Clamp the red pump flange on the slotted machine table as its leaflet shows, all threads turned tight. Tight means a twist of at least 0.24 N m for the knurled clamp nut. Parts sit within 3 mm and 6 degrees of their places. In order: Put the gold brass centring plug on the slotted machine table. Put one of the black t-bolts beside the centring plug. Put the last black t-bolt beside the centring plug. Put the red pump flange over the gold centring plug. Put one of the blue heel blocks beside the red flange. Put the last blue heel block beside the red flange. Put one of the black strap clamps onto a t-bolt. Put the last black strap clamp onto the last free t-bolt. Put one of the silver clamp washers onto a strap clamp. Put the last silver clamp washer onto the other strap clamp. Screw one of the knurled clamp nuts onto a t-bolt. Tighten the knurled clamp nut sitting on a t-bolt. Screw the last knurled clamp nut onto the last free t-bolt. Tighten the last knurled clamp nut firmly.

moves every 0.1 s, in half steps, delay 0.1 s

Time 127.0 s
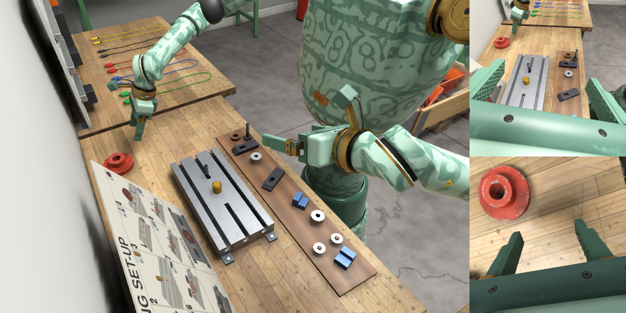C544 R422657444464592484461501592070e483587509 L528600370448540575585531542110e625600333

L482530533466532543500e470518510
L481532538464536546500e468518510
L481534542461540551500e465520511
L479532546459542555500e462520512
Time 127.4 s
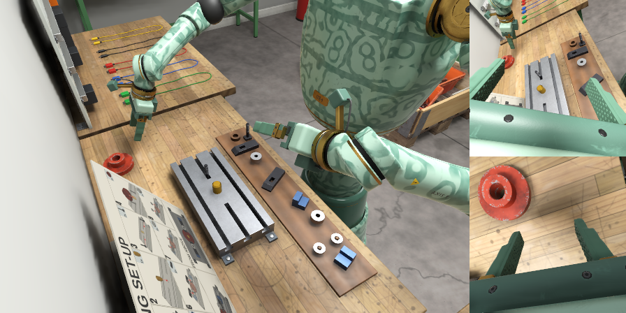C544 R422657444464592484461501592070e483587509 L524607378454543577575565508110e618604335

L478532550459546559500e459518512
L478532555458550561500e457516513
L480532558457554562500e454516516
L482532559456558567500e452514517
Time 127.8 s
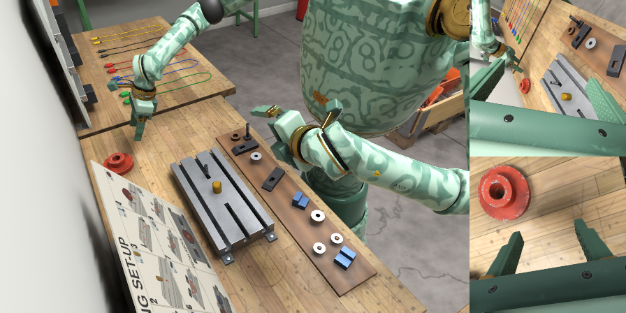C544 R422657444464592484461501592070e483587509 L519613388460548579543585470110e612607337

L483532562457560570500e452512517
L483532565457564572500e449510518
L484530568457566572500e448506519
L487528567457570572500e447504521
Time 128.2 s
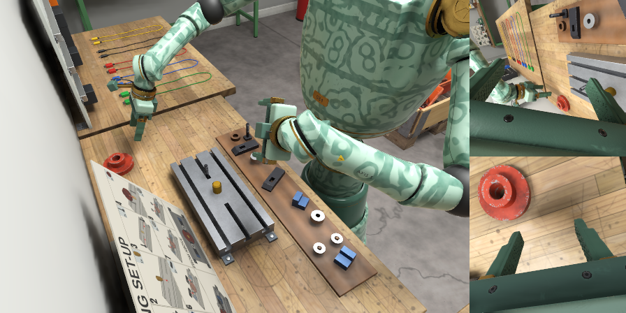C544 R421657444464592484461501592070e483587509 L515621403471555578469572438110e599610342

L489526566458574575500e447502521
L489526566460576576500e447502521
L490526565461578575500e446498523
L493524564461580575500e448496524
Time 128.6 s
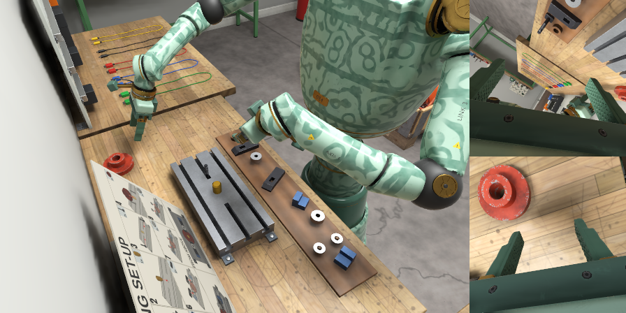C544 R422657444464592484461501592070e483587509 L513626415479563575417529452110e590610345

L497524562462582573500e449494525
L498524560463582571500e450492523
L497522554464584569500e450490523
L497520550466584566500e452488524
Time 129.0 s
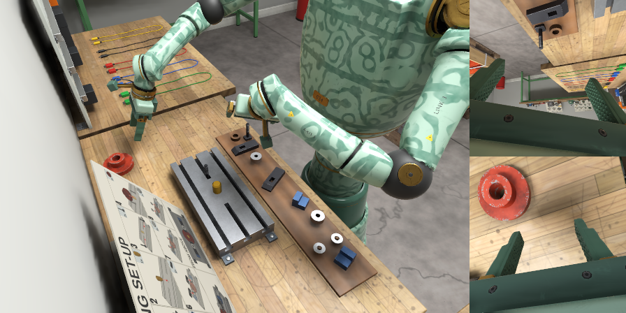C544 R422657444464592484461501592070e483587509 L512631429486574565407468516110e577609352

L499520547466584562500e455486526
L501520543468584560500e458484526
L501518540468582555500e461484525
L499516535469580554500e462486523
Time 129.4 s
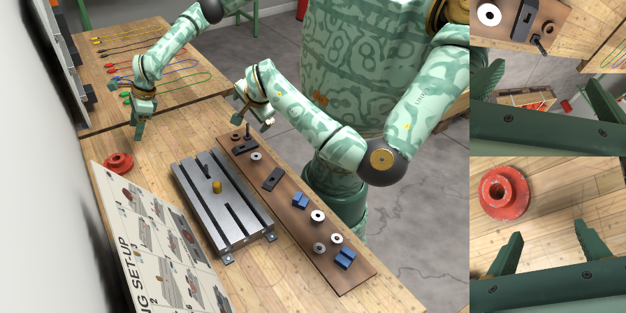C544 R421657444464592484461501592070e483587509 L512635438488582556447447566110e570607356

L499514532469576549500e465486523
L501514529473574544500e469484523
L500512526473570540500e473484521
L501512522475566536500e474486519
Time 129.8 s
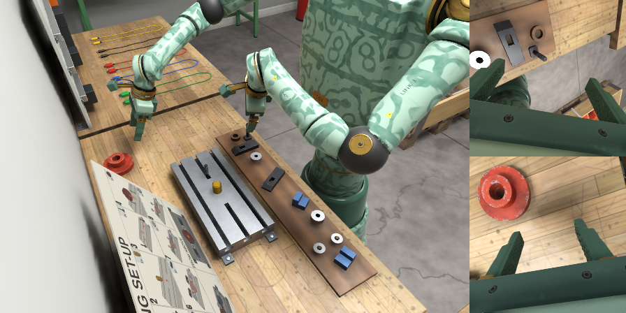C544 R421657444464592484461501592070e483587509 L512639444486588545509456589110e562603361

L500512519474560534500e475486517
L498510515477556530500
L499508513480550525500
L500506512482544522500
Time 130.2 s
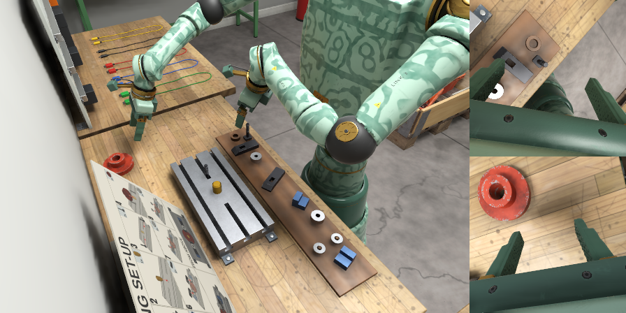C544 R421657444464592484461501592070e483587509 L511641448482592536554479581110e557600365

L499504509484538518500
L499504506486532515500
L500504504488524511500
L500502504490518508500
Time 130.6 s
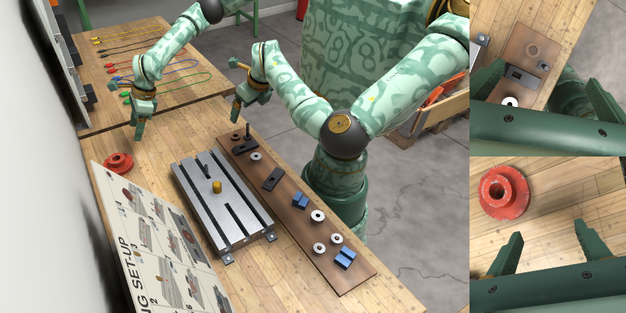C544 R421657444464592484461501592070e483587509 L511642450479593531576496565110e555599368

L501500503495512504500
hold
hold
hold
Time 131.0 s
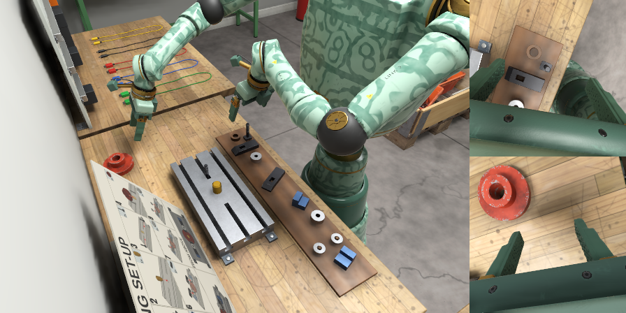C544 R421657444464592484461501592070e483587509 L511643450478593529580500560110e553598368

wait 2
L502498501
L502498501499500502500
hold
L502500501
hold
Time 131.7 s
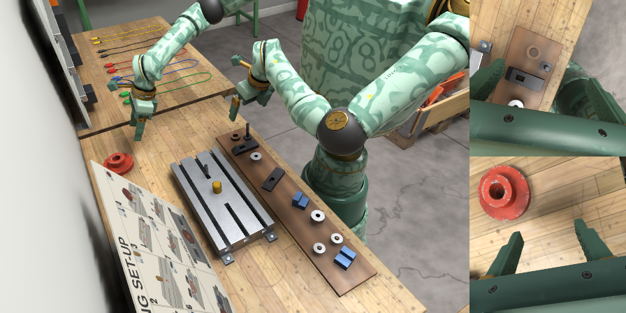C544 R421657444464592484461501592070e483587509 L511642450478593529580501560110e553598368

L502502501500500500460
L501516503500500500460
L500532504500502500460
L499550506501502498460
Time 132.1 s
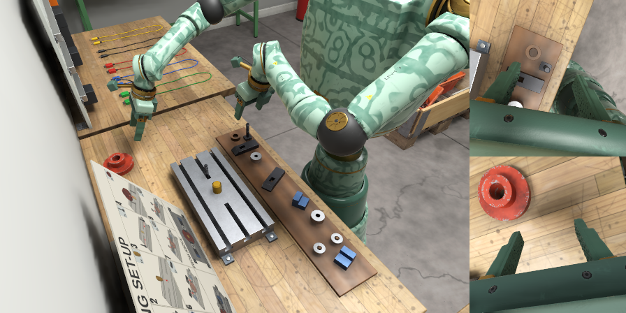C544 R421657444464592484461501592070e483587509 L511645451478593529580501560070e554598369

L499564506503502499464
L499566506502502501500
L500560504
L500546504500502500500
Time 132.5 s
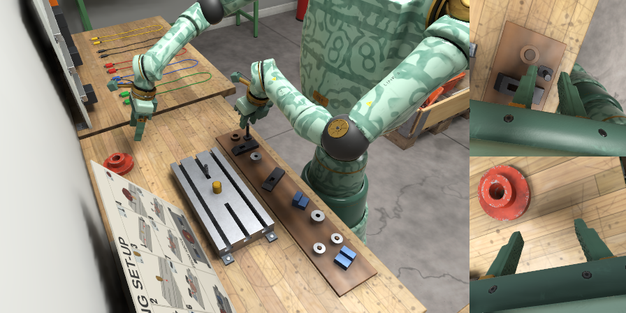C544 R422657444464592484461501592070e483587509 L510659452479593530581500559029e558605372

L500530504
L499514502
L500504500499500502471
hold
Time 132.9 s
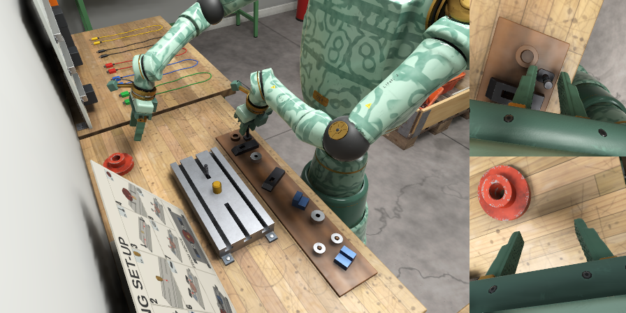C544 R421657444464592484461501592070e483587509 L510663453479593530581500558015e559607374

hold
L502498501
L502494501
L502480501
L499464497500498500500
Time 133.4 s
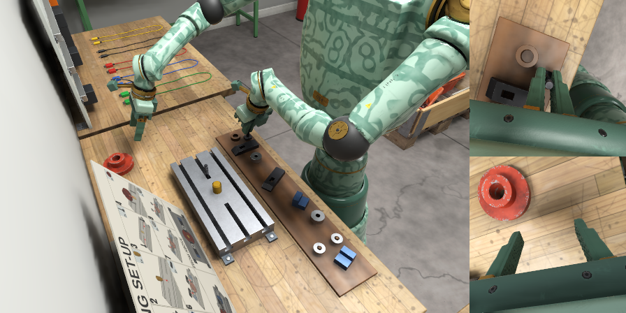C544 R421657444464592484461501592070e483587509 L510663453479593530581500558009e559607373

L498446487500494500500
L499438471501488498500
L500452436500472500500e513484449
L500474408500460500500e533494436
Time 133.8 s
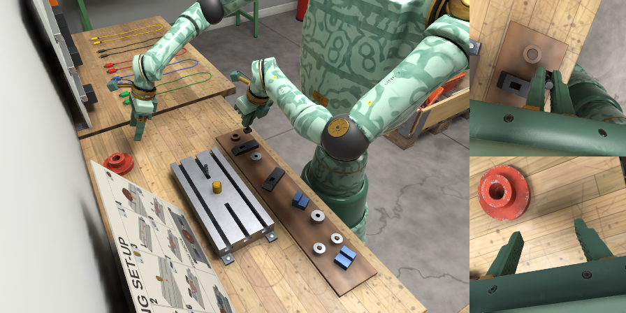C544 R421657444464592484461501592070e483587509 L510651449477593529578500563009e558602367

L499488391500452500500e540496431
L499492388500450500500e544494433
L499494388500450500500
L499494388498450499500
